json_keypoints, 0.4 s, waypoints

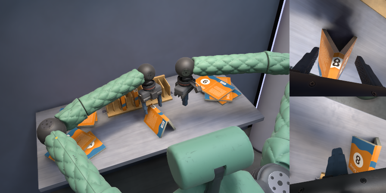R 614 -180 153, -2 -1 -100, -52 85 0, 0. L 707 -44 88, -17 -5 -98, 27 -96 0, 80. Base. Camera -277 253 1067, 73 -19 -66, -32 -95 -8
{"right": {"points": [617.0, -178.6, 272.8, 619.6, -188.3, 152.9, 609.2, -171.3, 152.9]}, "left": {"points": [727.5, -38.1, 205.9, 720.6, -91.8, 87.8, 693.9, 4.1, 87.7]}, "base": [0.0, 0.0, 0.000]}

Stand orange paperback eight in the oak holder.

{"right": {"points": [633.4, -209.7, 274.8, 636.7, -220.1, 154.9, 624.9, -204.0, 154.8]}, "left": {"points": [728.9, -37.7, 204.5, 709.1, -61.0, 87.2, 699.9, -27.7, 87.2]}, "base": [0.0, 0.1, 0.000]}
